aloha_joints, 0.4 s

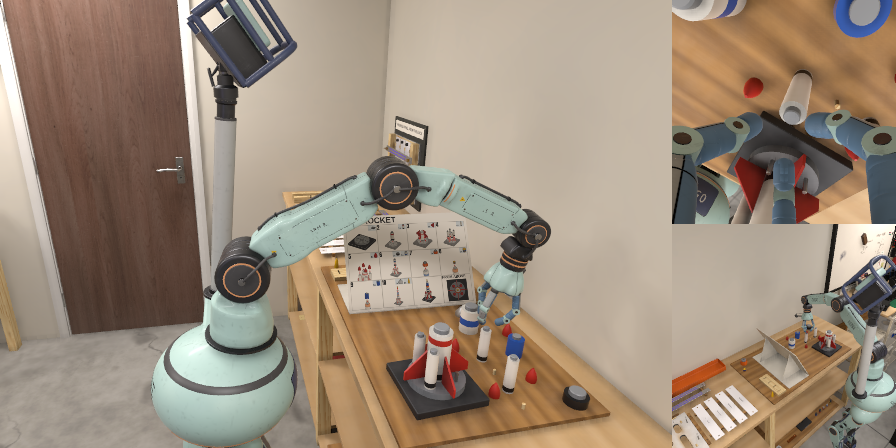R joints 8 47 62 5 78 78, 581 -63 1002, -20 11 -97, 3 -99 -12, 38, tips 0 -27 147, 24 13 146, -24 14 146. Torso joints 310. Base. Camera -32 -922 1595, 23 91 -34, 97 -23 2
[0.141, 0.826, 1.083, 0.092, 1.363, 1.360, 0.27, 0.000, -0.027, 0.147, 0.024, 0.013, 0.146, -0.024, 0.014, 0.146, 0.310, 0.000, 0.000, 0.000]

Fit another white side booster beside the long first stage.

[0.141, 0.845, 1.078, 0.093, 1.343, 1.357, 0.27, 0.000, -0.027, 0.147, 0.024, 0.014, 0.146, -0.023, 0.013, 0.146, 0.310, 0.000, 0.000, 0.000]
